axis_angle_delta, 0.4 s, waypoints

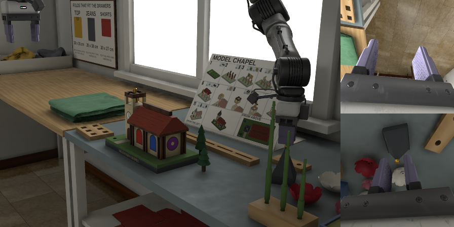R -358 -165 122, 1 0 -100, 48 -88 1, 24. L 260 291 358, 0 0 -100, 2 100 0, 62. Base. Camera -982 709 459, 76 -59 -26, -61 -79 1

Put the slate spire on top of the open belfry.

right position: 0.1 0.0 -2.2; rotation: -0.20 0.94 -0.29 0.3
left position: 0.0 0.0 0.0
